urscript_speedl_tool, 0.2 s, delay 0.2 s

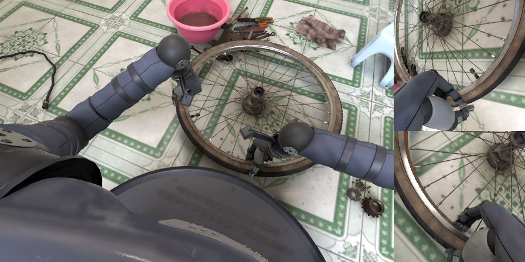R 168 640 216, -22 87 -45, 8 47 88, 35, tips 18 20 125, 24 70 126, 6 68 125, -10 43 56, -22 41 51. L -59 554 413, -51 85 9, -82 -45 -35, 0, tips 16 -37 124, 17 -56 125, 6 -45 63, -10 -42 56, -22 -42 51. Camera 701, 0 88 47, 100 0 0

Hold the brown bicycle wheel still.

speedl(in_tool([-0.070, 0.003, -0.014, 0.00, -0.11, -0.20]), a=5) # right
rq_move(201) # right
set_thumb([0.000, 0.000, 0.000]) # right
set_index([0.000, 0.000, 0.000]) # right
set_middle([0.000, 0.000, 0.000]) # right
set_ring([0.000, 0.000, 0.000]) # right
set_little([0.000, 0.000, 0.000]) # right
speedl(in_tool([0.068, -0.079, -0.029, 0.00, 0.00, 0.00]), a=5) # left
rq_move(255) # left
set_thumb([0.000, 0.000, 0.000]) # left
set_index([0.000, 0.000, 0.000]) # left
set_middle([0.000, 0.000, 0.000]) # left
set_ring([0.000, 0.000, 0.000]) # left
set_little([0.000, 0.000, 0.000]) # left
